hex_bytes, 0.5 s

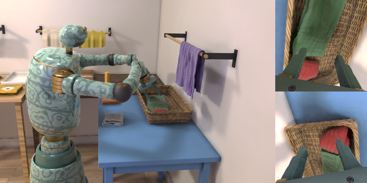R 123 536 1462, 52 85 9, -84 53 -12, 55. L 88 539 1682, 53 85 8, 84 -53 12, 55. Base. Camera 715, 1 33 94, 100 -4 0

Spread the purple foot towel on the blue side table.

8048008018008008007FA7FC8018008008008007FF7F516F805
